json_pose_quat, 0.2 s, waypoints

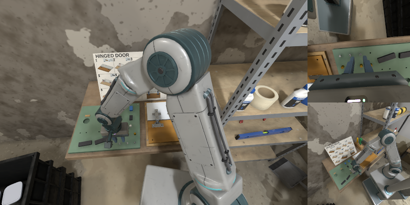R 266 372 47, 0 0 -100, -23 97 0, 26. Base. Camera -1 163 688, 63 10 -77, 16 -99 0
{"arm": {"position": [0.266, 0.372, 0.047], "rotation": [0.000, 0.116, -0.993, 0.001], "gripper": 0.026}, "base": [0.000, 0.000, 0.000]}

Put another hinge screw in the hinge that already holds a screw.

{"arm": {"position": [0.261, 0.378, 0.034], "rotation": [0.001, 0.116, -0.993, -0.001]}}
